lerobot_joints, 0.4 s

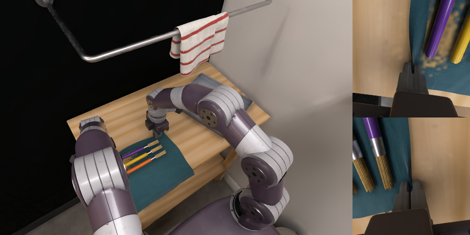R joints -9 24 35 74 0 47 -79, 495 -118 13, 0 0 -100, 100 -3 0, 6. L joints -10 24 36 72 0 47 -82, 500 109 13, 1 -1 -100, -100 4 -1, 2. Torso joints 633. Base. Camera 92 150 785, 45 -40 -80, -58 -81 8
{"right_j1.pos": -9.3, "right_j2.pos": 23.6, "right_j3.pos": 35.0, "right_j4.pos": 74.0, "right_j5.pos": 0.0, "right_j6.pos": 47.3, "right_j7.pos": -78.8, "right_grip.pos": 6, "left_j1.pos": -10.2, "left_j2.pos": 23.9, "left_j3.pos": 35.6, "left_j4.pos": 72.4, "left_j5.pos": 0.3, "left_j6.pos": 47.4, "left_j7.pos": -82.1, "left_grip.pos": 2, "t1.pos": 633.2, "forward.pos": 0.0, "left.pos": 0.0, "turn_left.pos": 0.0}

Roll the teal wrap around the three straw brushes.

{"right_j1.pos": -9.4, "right_j2.pos": 22.4, "right_j3.pos": 35.9, "right_j4.pos": 75.6, "right_j5.pos": 0.1, "right_j6.pos": 46.2, "right_j7.pos": -78.6, "right_grip.pos": 5, "left_j1.pos": -10.3, "left_j2.pos": 22.6, "left_j3.pos": 36.5, "left_j4.pos": 74.0, "left_j5.pos": 0.5, "left_j6.pos": 46.1, "left_j7.pos": -82.1, "left_grip.pos": 5, "t1.pos": 632.8, "forward.pos": 0.0, "left.pos": 0.0, "turn_left.pos": 0.0}
